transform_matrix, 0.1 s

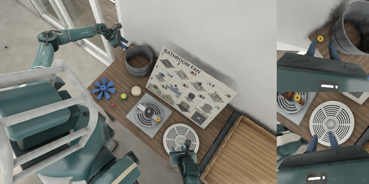R 333 -293 85, 28 37 -89, 79 -62 0, 37. L 583 382 66, 49 -42 -76, -65 -76 1, 39. Base. Camera 155 -243 1051, 24 30 -92, 73 -68 -4
right matrix: 0.546 0.788 0.283 0.333 0.696 -0.615 0.369 -0.293 0.465 -0.005 -0.885 0.085; gripper: 0.037
left matrix: 0.585 -0.648 0.487 0.583 -0.490 -0.761 -0.424 0.382 0.646 0.009 -0.763 0.066; gripper: 0.039
base: 0.000 0.000 0.000

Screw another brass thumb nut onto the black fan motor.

right matrix: 0.546 0.788 0.283 0.333 0.696 -0.615 0.370 -0.293 0.466 -0.004 -0.885 0.086
left matrix: 0.584 -0.649 0.488 0.601 -0.494 -0.761 -0.420 0.372 0.643 0.004 -0.765 0.055
